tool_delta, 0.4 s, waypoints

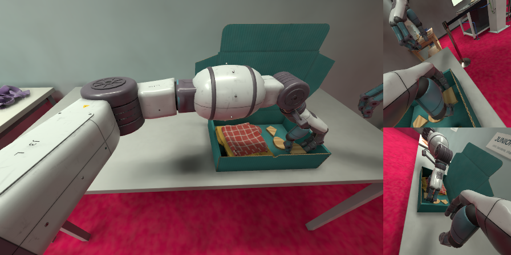R 598 284 372, 0 100 0, -86 0 51, 50, tips 21 23 153, 30 93 155, 6 93 154. L 384 417 356, 4 100 -3, -100 4 -7, 44, tips 22 -27 153, 30 -91 154, 6 -91 154. Base. Head -5 42. Camera 490, 0 67 74, 100 0 0

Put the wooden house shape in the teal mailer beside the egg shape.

R500500500500500501499t500500500i500500500 L500502514500500500485t501493499i500504499m500502499 E499499
